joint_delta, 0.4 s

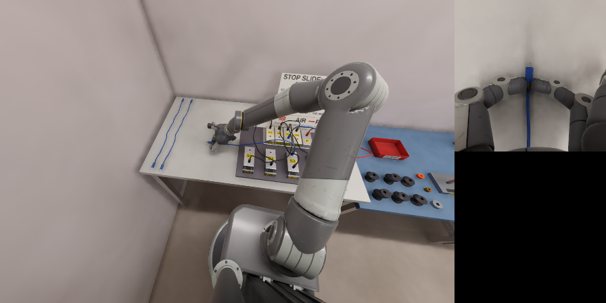R joints 12 44 46 116 0 14 11, 503 372 829, 6 57 -82, 100 2 9, 6, tips 0 -17 158, 30 119 162, 0 12 160, -30 123 158. Torso joints 689. Base. Head 13 57. Camera 8 172 1545, 53 12 -84, 22 -98 0

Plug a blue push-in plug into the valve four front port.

R513472518499503532498494t500504498i500500499m500493497r500492507 B500500500
